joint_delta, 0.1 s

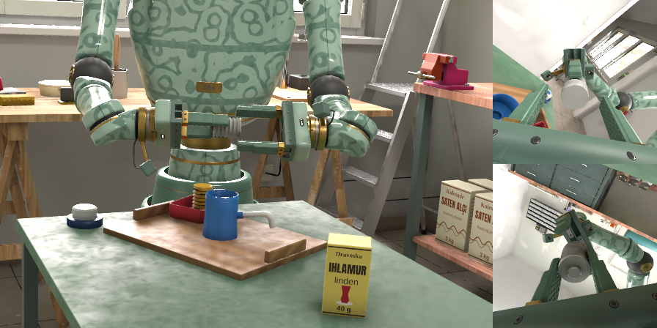R joints 37 4 -19 63 131 -92 -103, 520 23 208, -3 100 1, -80 -2 -60, 38. L joints 31 4 -1 69 129 -108 -18, 519 64 206, 4 -100 0, -79 -3 62, 75. Torso joints 261. Base. Camera 1987 -14 466, -97 6 -22, 5 100 6

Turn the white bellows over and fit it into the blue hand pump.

R500500500500500500500496 L500487495503481515496500 B500500500
